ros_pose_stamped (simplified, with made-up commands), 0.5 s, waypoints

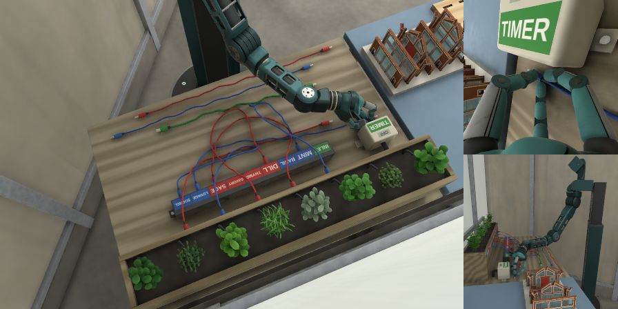R 382 564 19, -1 72 -70, 1 -70 -72, 13, tips 0 -15 152, 13 7 152, -13 7 153. Base. Camera 938 197 1057, -36 -6 -93, -6 100 -4
pose: {position: {x: 0.3823, y: 0.5639, z: 0.0189}, orientation: {x: -0.921, y: -0.009, z: 0.004, w: 0.389}}
gripper: {position: 0.0126}
thumb: {thumb_x: 0.0000, thumb_y: -0.0145, thumb_z: 0.1523}
index: {index_x: 0.0128, index_y: 0.0074, index_z: 0.1525}
middle: {middle_x: -0.0126, middle_y: 0.0073, middle_z: 0.1526}
base: {forward: 0.0000, left: 0.0000, turn_left: 0.000}

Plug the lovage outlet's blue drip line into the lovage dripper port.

pose: {position: {x: 0.3823, y: 0.5640, z: 0.0163}, orientation: {x: -0.921, y: -0.009, z: 0.004, w: 0.389}}
gripper: {position: 0.0000}
thumb: {thumb_x: 0.0000, thumb_y: -0.0146, thumb_z: 0.1523}
index: {index_x: -0.0002, index_y: -0.0004, index_z: 0.1462}
middle: {middle_x: 0.0013, middle_y: -0.0010, middle_z: 0.1458}
